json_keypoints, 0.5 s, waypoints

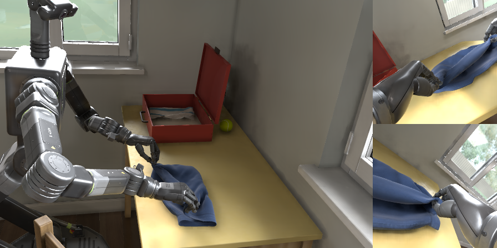R 495 -375 41, 50 -5 -86, 86 -9 50, 0, tips 21 61 116, 20 84 129, 4 44 123, -13 70 122, -27 72 110. L 423 -79 44, 42 -34 -84, -88 6 -47, 0, tips 14 -43 123, 22 -49 125, 4 -50 126, -13 -50 122, -29 -52 109. Base. Camera 225 -1331 818, 22 88 -43, 97 -21 8
{"right": {"points": [435.3, -369.3, 145.2, 486.8, -374.5, 36.5, 504.0, -376.2, 46.5], "thumb": [21.3, 60.7, 116.0], "index": [20.4, 83.6, 128.6], "middle": [4.4, 44.4, 122.9], "ring": [-12.7, 69.7, 121.7], "little": [-27.3, 71.6, 109.6]}, "left": {"points": [372.8, -38.2, 144.8, 414.2, -78.8, 39.3, 431.9, -80.1, 48.6], "thumb": [13.6, -43.2, 123.3], "index": [22.2, -48.6, 125.1], "middle": [4.2, -49.9, 125.6], "ring": [-12.8, -50.2, 122.0], "little": [-28.5, -52.0, 109.4]}, "base": [0.0, 0.0, 0.000]}

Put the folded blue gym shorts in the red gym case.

{"right": {"points": [435.2, -369.2, 145.1, 470.2, -372.6, 26.7, 520.2, -377.7, 55.9], "thumb": [14.9, 20.2, 124.0], "index": [21.4, 73.3, 125.8], "middle": [3.9, 73.3, 124.9], "ring": [-12.7, 72.2, 121.7], "little": [-27.3, 74.2, 109.6]}, "left": {"points": [372.7, -38.4, 145.1, 400.2, -77.9, 32.2, 445.7, -81.2, 56.2], "thumb": [15.0, -23.5, 124.1], "index": [21.2, -69.9, 125.3], "middle": [3.8, -69.9, 125.5], "ring": [-12.1, -70.3, 121.8], "little": [-27.3, -71.6, 109.0]}}
